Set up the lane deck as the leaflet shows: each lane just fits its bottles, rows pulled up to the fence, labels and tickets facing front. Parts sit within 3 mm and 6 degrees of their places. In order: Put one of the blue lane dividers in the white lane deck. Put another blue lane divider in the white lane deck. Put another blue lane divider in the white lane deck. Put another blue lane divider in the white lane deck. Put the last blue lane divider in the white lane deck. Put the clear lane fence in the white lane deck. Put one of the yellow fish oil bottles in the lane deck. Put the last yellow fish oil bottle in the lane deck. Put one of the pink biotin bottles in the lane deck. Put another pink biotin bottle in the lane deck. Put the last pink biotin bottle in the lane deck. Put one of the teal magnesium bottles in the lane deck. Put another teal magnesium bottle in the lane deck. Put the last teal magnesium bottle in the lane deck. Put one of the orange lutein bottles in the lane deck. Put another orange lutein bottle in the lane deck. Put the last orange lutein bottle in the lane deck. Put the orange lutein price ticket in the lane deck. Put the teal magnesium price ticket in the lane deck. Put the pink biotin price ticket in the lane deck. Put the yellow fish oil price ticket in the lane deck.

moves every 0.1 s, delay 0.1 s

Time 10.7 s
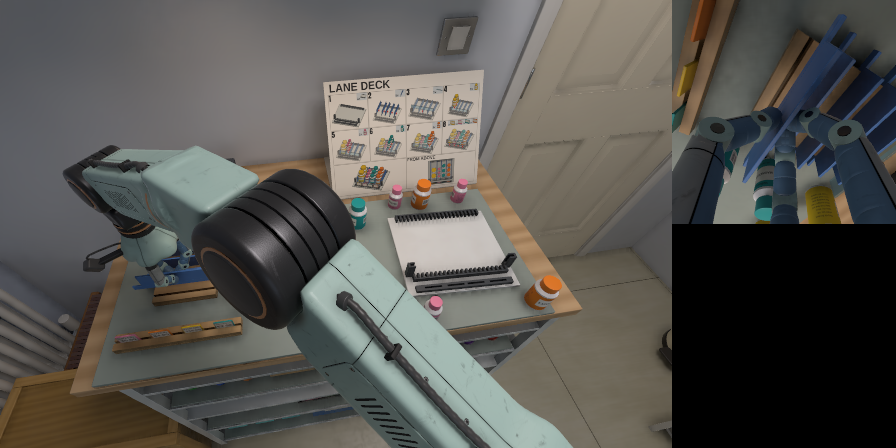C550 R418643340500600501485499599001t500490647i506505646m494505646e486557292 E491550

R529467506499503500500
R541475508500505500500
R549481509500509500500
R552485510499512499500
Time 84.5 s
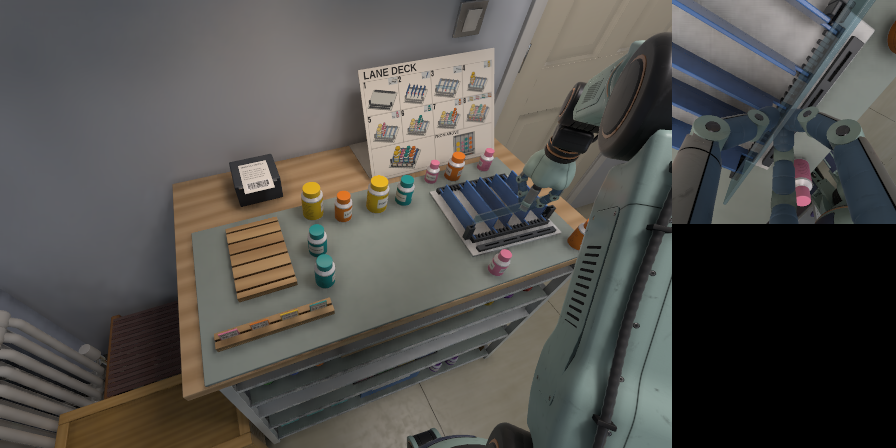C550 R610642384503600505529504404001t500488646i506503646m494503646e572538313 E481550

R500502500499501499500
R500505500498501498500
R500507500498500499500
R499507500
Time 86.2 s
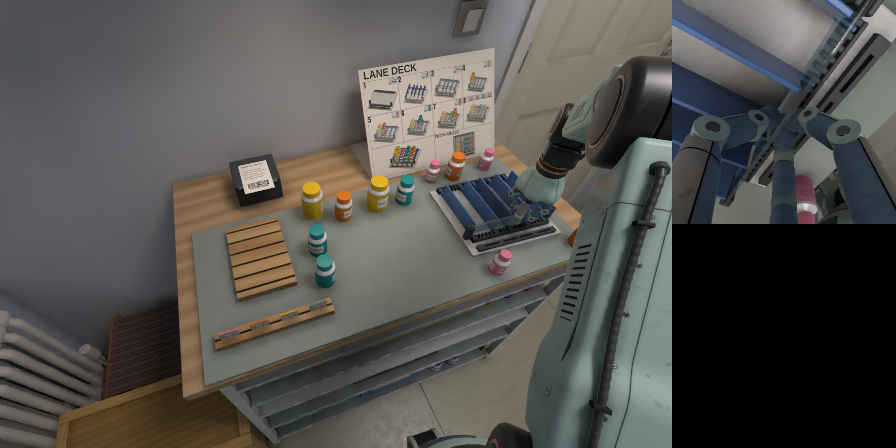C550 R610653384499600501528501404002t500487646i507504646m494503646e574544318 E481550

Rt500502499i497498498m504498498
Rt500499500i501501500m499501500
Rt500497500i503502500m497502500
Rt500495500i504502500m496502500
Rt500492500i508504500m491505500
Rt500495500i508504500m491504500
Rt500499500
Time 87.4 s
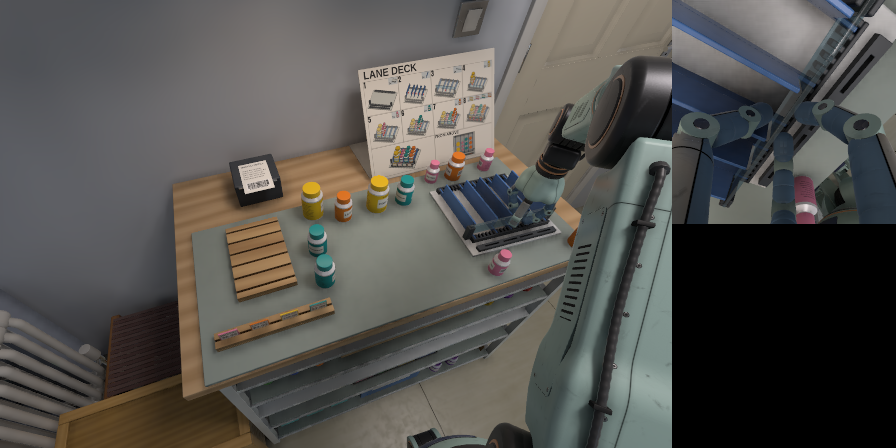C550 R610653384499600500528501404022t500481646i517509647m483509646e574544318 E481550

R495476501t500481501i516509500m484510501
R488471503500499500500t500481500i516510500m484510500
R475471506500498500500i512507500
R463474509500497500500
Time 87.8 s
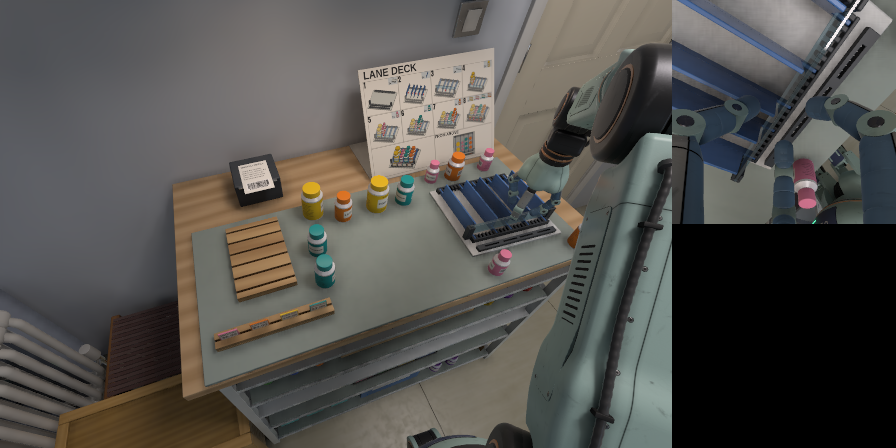C550 R608644384499600501529501404050t500466647i528516647m472516647e572540315 E481550

R456479511500495500500t500499500
R453483512500494500500
R452487512499494500500
R451489512499494500500
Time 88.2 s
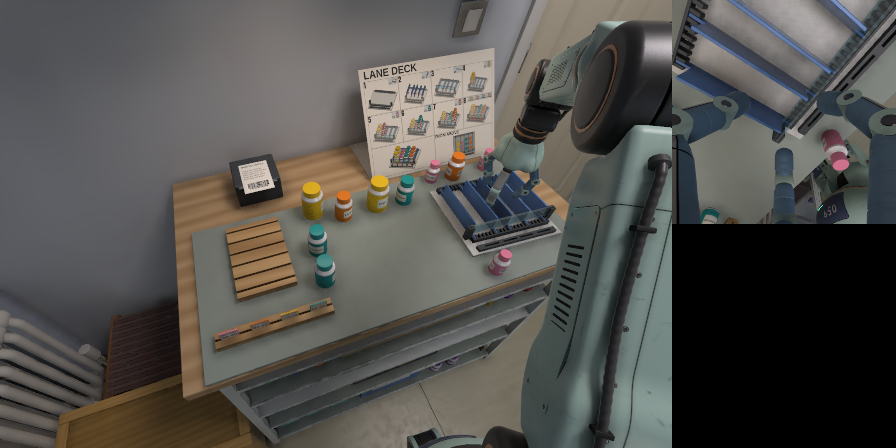C550 R590634389500600501535501406062t500461647i533519647m467519646e563535314 E481550

R450492512500494500500
R450493513500493501500
R450495513500493501500
R450497512500494500500
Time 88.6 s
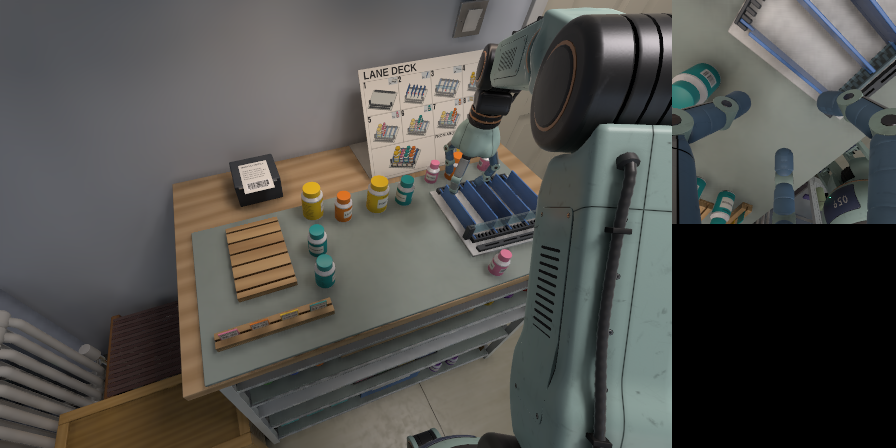C550 R568630395500600500544500410062t500461647i533519647m467519646e554535314 E481550

R450498513500494500500
R451499513500494501500
R451502512500495501500
R453505511500495500500
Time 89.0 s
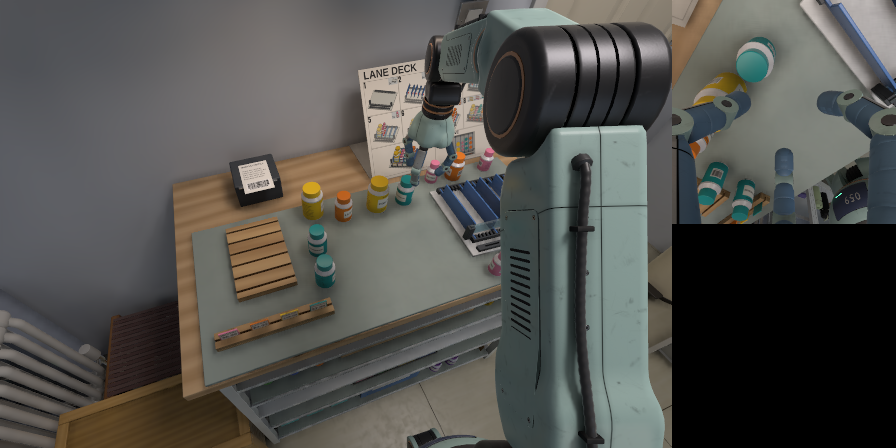C550 R546629400500600500552500415062t500461647i533519647m467519646e545538317 E481550

R460508510
R467511509500498500500
R479511506
R489510503
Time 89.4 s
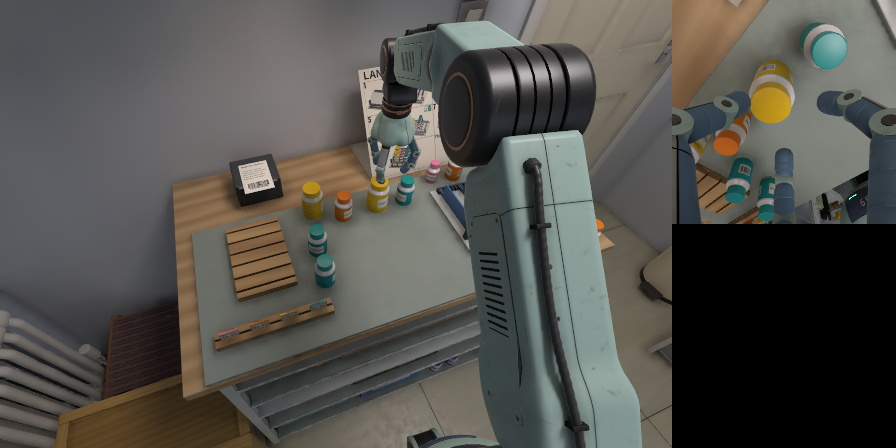C550 R528632405501600500557499418062t500461647i533519647m467519646e537544322 E481550

R496506501
hold
R500500500
hold
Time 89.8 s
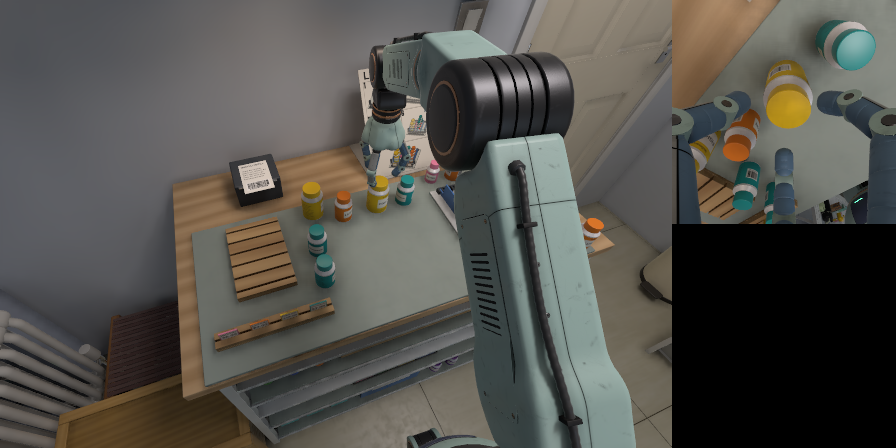C550 R525635406500600500557500418062t500461647i533519647m467519646e536546323 E481550

R500501500
R502504499
R504507499
R503512499500501501500
R501515500
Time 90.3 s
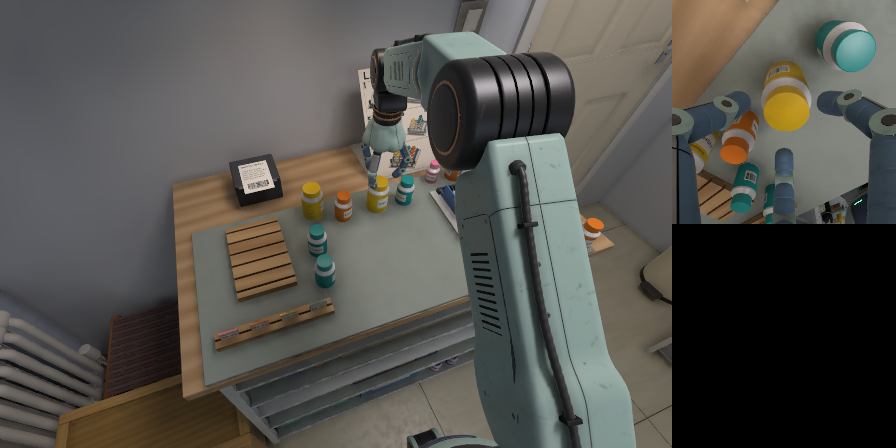C550 R526637405500600500557500418062t500461647i533519647m467519646e536546323 E481550

R500513500500500500500
R500509500
R500505500
R500502500
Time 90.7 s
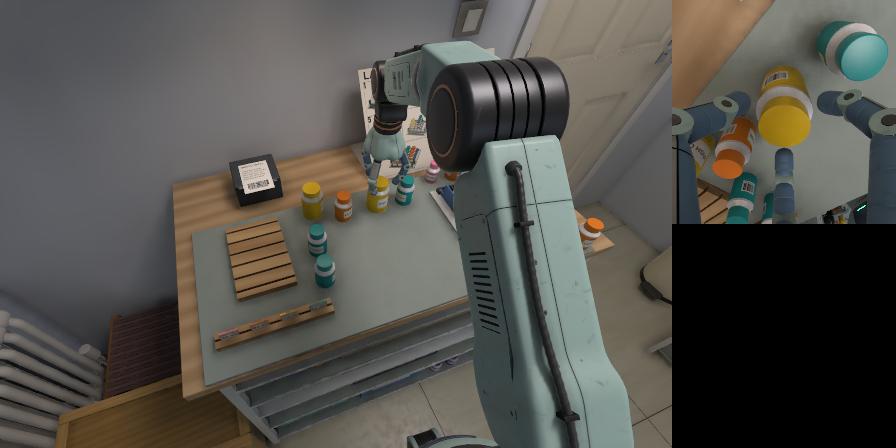C550 R527642405500600500556500417062t500461647i533519647m467519646e536547324 E481550

hold
Rt500505500i495497500m504498500
hold
Rt500505500i495497500m504498500
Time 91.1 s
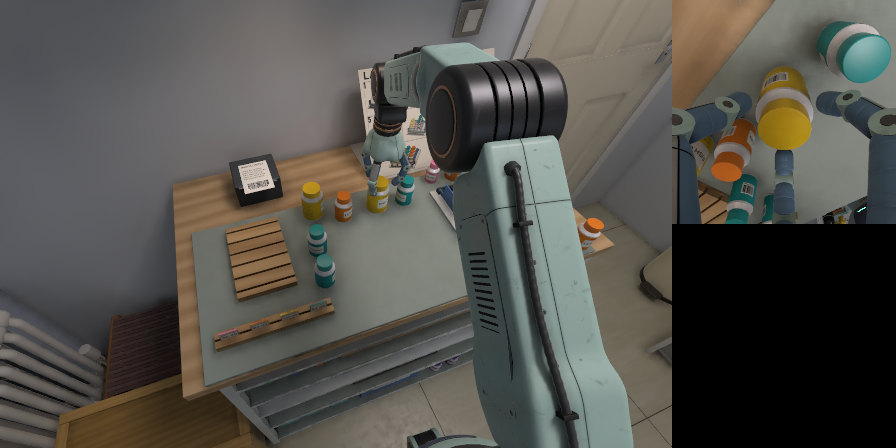C550 R526643405500600500556500417057t500463647i532518647m468519646e536547325 E481550

Rt500505500i495497500m504498500
Rt500505500i495497500m504498500
Rt500505500i495497500m504498500
Rt500505500i495497500m504498500
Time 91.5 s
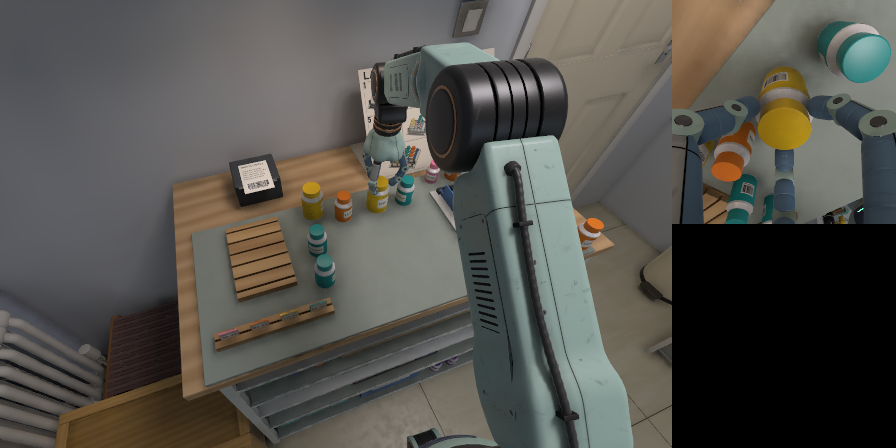C550 R526642405500600500556500417045t500470647i526515647m473516646e536547325 E481550

Rt500505500i495497500m504497500
Rt500505500i499500499m499500500
Rt500503499i495497498m504497499
Rt500507497i489493495m510494496
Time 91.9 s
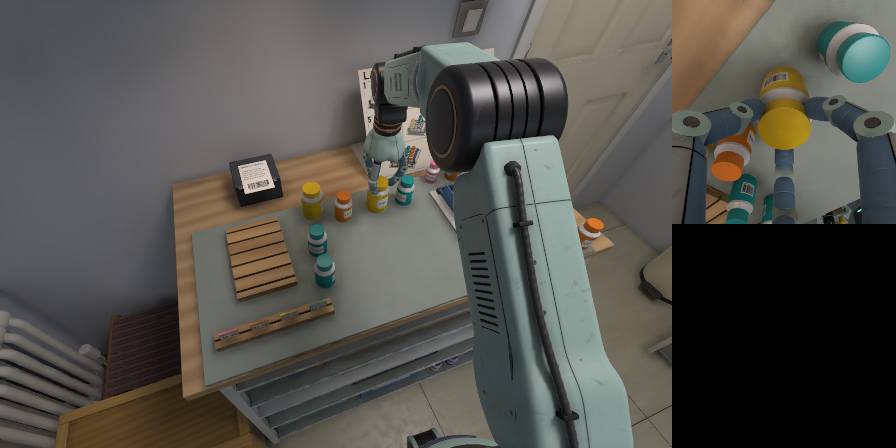C550 R526642405500600500556500417041t500474647i524514647m473516647e536547325 E481550

Rt500511495i483489492m517490493
hold
Ri484491493m515492494
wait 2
R500492500
R500483500
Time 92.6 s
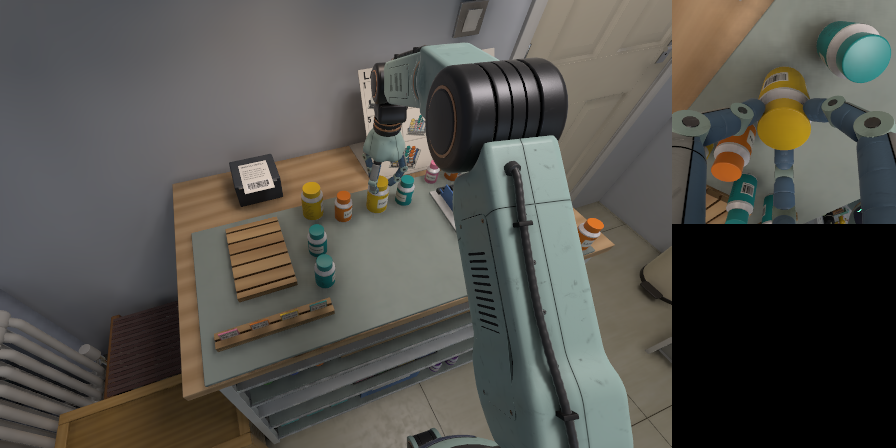C550 R526643405500600500556500417038t500474646i522513646m475515646e536547325 E481550

R500472500
R500464500
R502460499
R506462498500501500500
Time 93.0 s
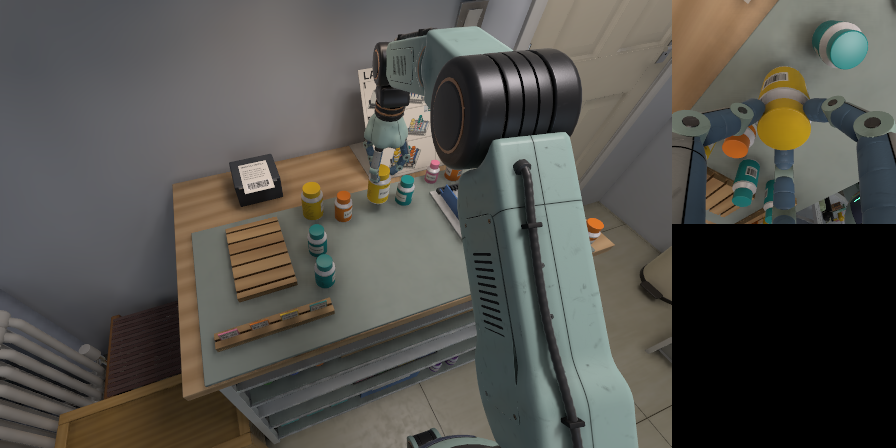C550 R526631405500600500556500417038t500474646i522513646m475515646e537544322 E481550

R518470495500503500500
R531482491500505500500
R542489489500509500500
R548493487499512500500
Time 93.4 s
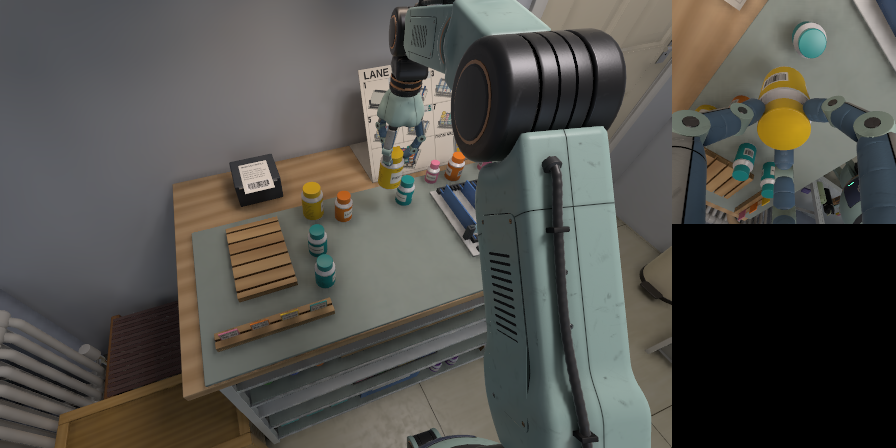C550 R534619403500600500553501415038t500474646i522513646m475515646e540538317 E481550

R550496486499514500500
R551499486500515499500
R551502487500515499500
R550504487500514500500
